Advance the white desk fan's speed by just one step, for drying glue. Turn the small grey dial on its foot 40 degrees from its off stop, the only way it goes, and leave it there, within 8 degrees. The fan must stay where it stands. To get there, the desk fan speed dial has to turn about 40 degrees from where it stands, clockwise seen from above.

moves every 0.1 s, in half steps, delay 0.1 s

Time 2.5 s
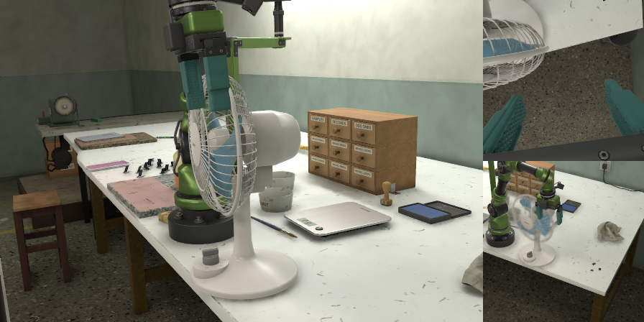C512 R487520432508600497541494409094e477479510

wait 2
R497500503
R491500506498500502500
R486498511495502503500
R481498516495502503500e503490532
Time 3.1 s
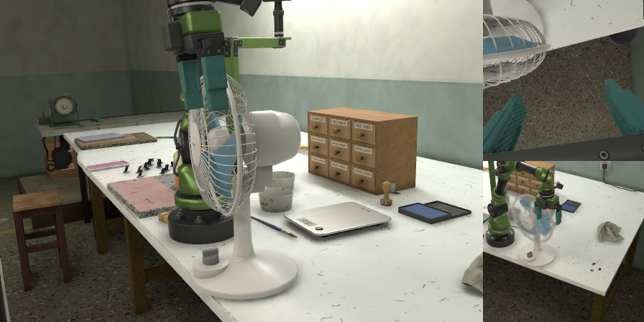C512 R486520433507600496541493409094e477479510

R474498522495502503500e504490536
R469498525492502502500e499488543
R461500529490504500500e490488549
R456504532491504498500e483490553
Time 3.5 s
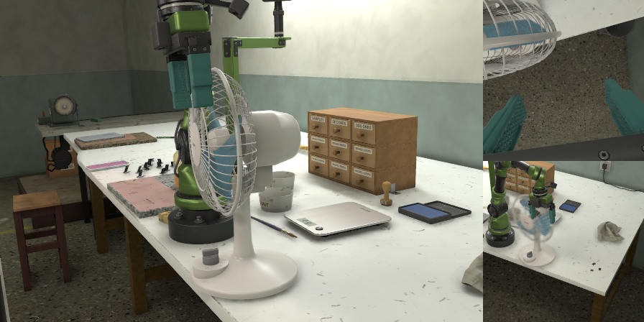C512 R480520438506599490539489409094e477476518

R451510536493504495500
R447520538492504492500
R446530541493506487500e459496556
R449540540494506483500e450500552
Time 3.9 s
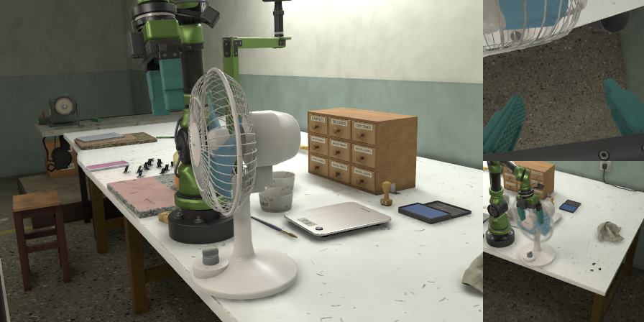C512 R469523445510598484535481408094e472474530

R454556541497506476500e439504548
R460568540500506473500e437510539
R473574537503504475500e437512528
R484578536505504474500e435516523
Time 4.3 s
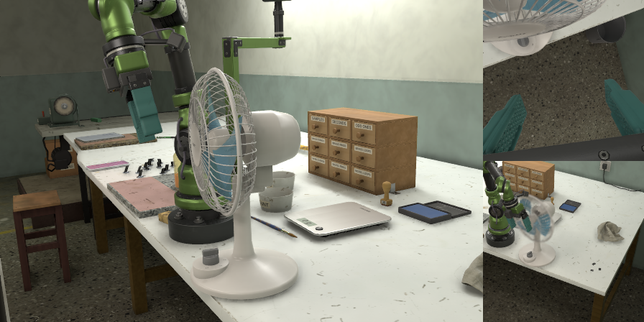C512 R461535453526595481528474407094e460475540

R494580536507504474500e438518516
R503578534507502474500e442520507
R511572530509502475500e447520502
R517564529510500479500e454518496
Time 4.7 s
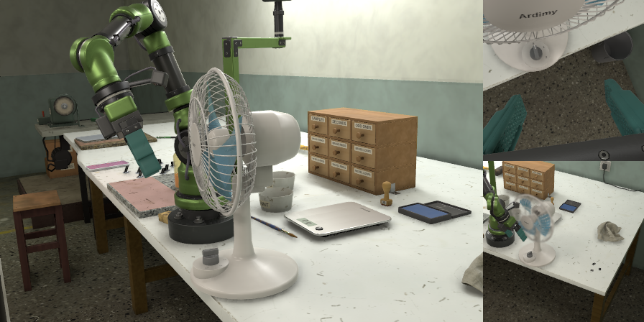C512 R460552461544589485521474406094e447479543

R518554527509500484500e462516496
R515542521507500486500
R512528516504500491500
R506514509503500495500
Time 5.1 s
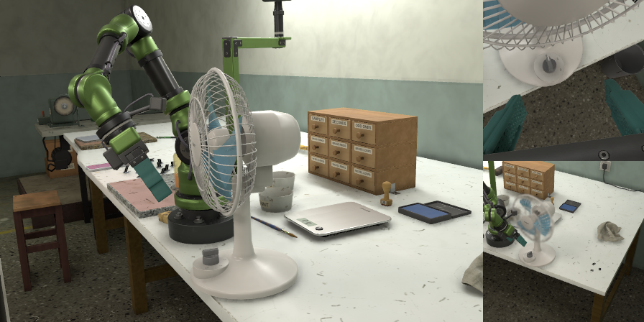C512 R464563466555583490518477404094e438483542

hold
R500500500
hold
hold
R507520505507492494460
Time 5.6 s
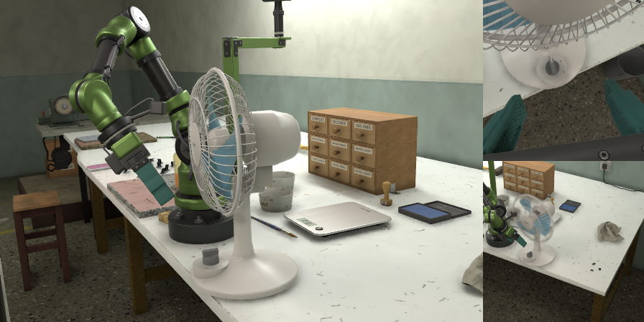C512 R464564467556583491517478404094e437483542

R514540509513484487500
R521552510518480482500
R522556507520478481500
R528558504520478481500
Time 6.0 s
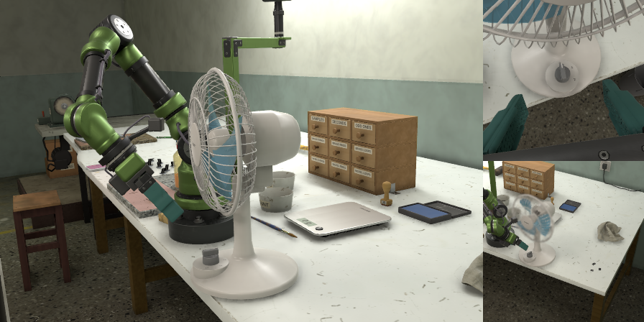C512 R468573468564577507526486405083e428488534

R533556503520478481500
R537552500520478481500
R541550499520478481500
R539542502517482484500
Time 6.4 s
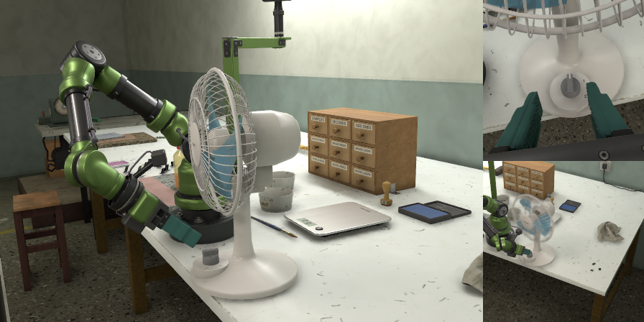C512 R475585469571564529541496409054e416502516

R536534504512486489500
R530526506507492494500
R524520505502498498490
R517514504e495514495
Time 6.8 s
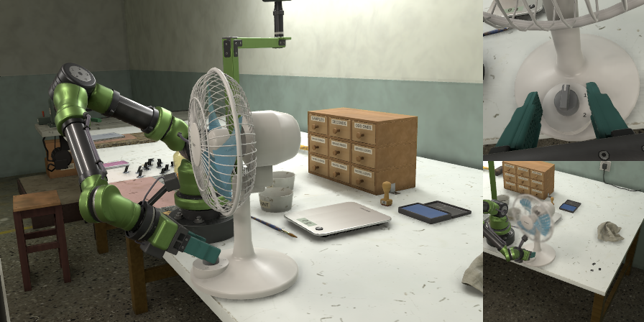C512 R482592470572556541549500413054e414513504

R513510505e492514500
Re494508501
hold
hold
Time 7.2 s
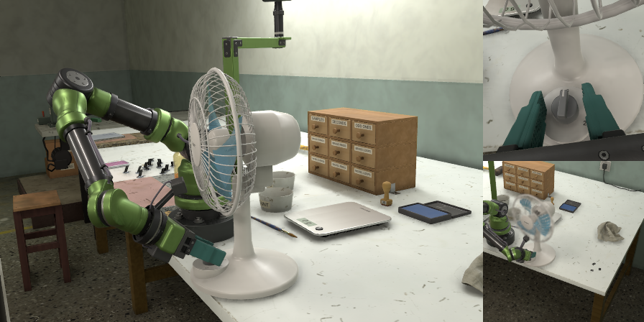C512 R484593471573556540549500413044e412516503

R500500500500500500483
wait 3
R502500500500500500495
hold
hold
R502500498500512500500
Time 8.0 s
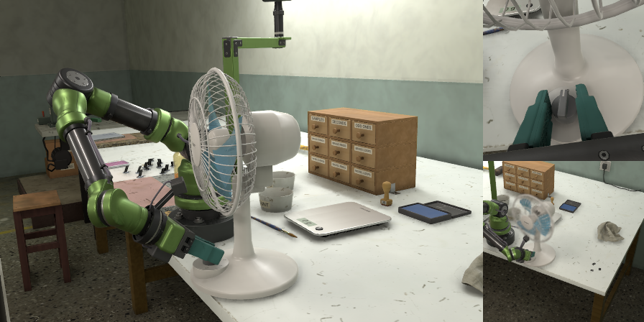C512 R484593471572556540549500413031e412516503

R502500498500526500500
R502500498500534500500
R502500498500538500500
R502500498500538500500
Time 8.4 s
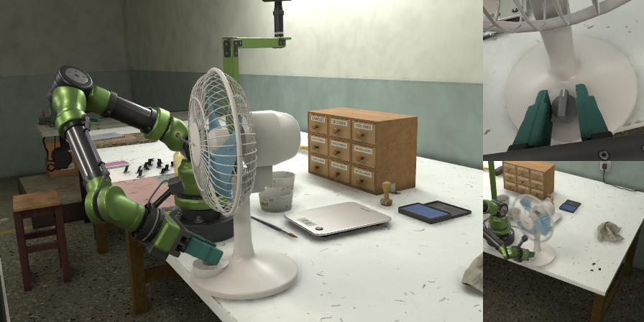C512 R485593470578556528534500406031e411514509

R502500498500538500500
R502500498500538500500
R502500498500538500500
R502500498500538500500
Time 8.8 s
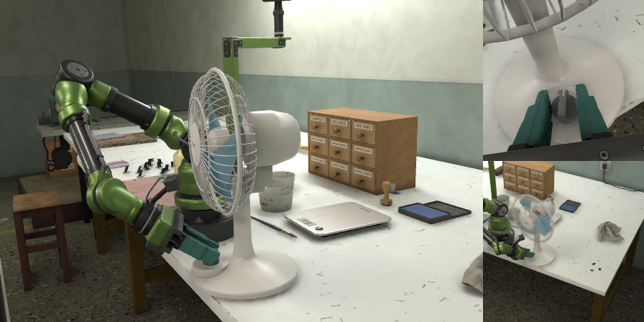C512 R485593470583556504505500400031e409512520

R500500498500536500500
R500500500500522498500
hold
hold
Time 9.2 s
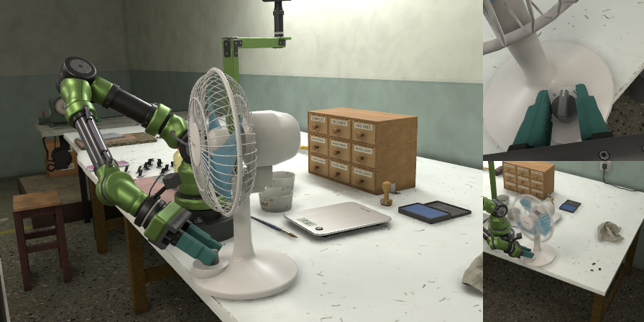C512 R485593469581556484481500402031e408510529

R500500502500498500500
hold
R500500502500498500523
hold
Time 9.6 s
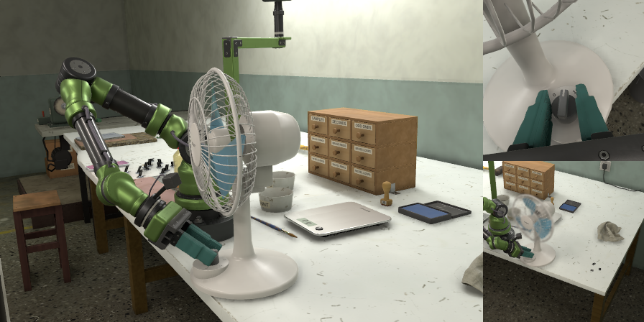C512 R485593469581556484480500402031e407511529

hold
hold
hold
hold
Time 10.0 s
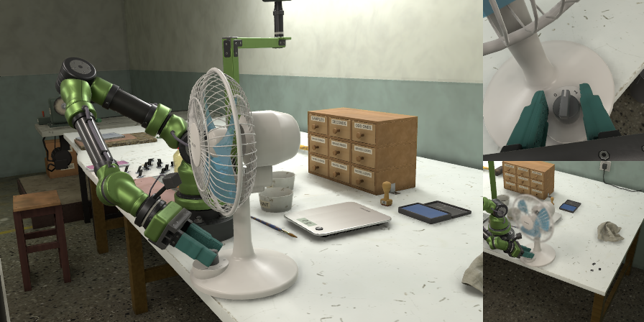C512 R485593469581556484481500402047e407511529

R496498499
R482486500
R464472502
R441456503
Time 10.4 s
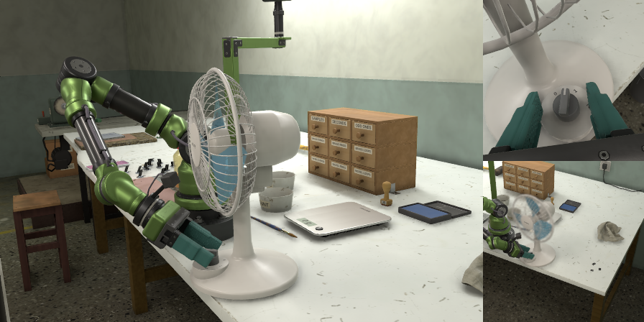C512 R483592469581556484481500402054e408510530

R427444502
R427446502
R439454503
R466474502
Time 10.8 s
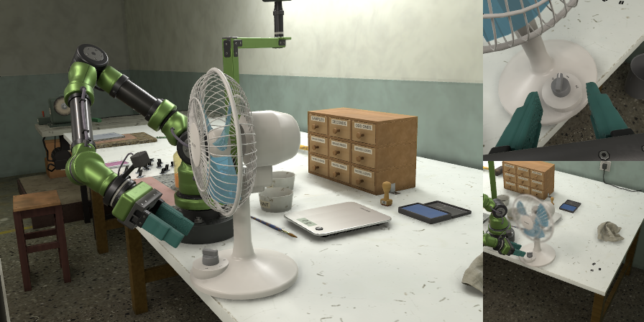C512 R469582469581556484481500402054e413503540

R490492500
hold
hold
hold
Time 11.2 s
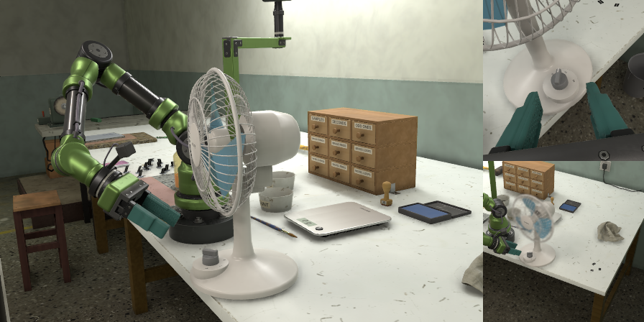C512 R465578470581556484481500402054e414502542

R500500500
hold
hold
hold
